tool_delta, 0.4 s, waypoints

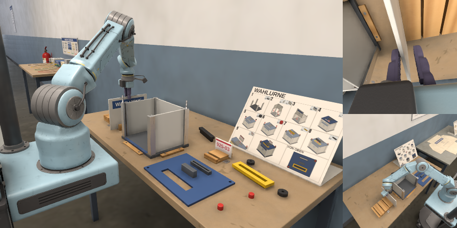R -226 321 1289, 0 100 0, -60 0 80, 22. Camera 1297, 0 31 95, 100 -1 0

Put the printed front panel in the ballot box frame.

R500501507500500500500
